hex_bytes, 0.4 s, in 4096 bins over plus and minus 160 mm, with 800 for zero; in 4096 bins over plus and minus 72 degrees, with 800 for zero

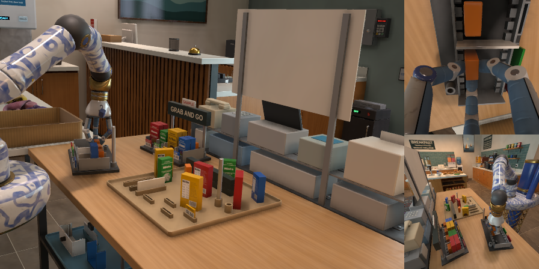R -358 422 1445, -5 99 -9, -99 -4 16, 15, tips 0 -16 145, 15 8 145, -12 7 145. Base. Camera 491, 1 25 97, 100 -5 0

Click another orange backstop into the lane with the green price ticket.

7F97FE844800800800FFF8008017F98047FA7F37FF80B7FA800800800
